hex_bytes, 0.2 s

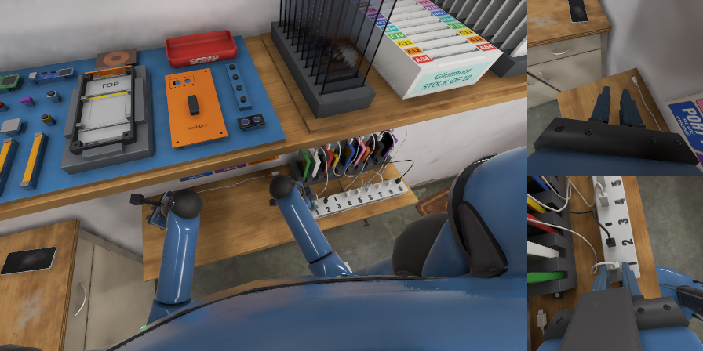R 177 781 352, 55 82 14, 27 -1 -96, 26. L -336 670 266, -67 72 17, 25 0 97, 21. Base. Camera 839, 0 86 52, 100 0 0

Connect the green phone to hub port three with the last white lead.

7FE7FE7F8800800800B98800800800800800800C73800800800
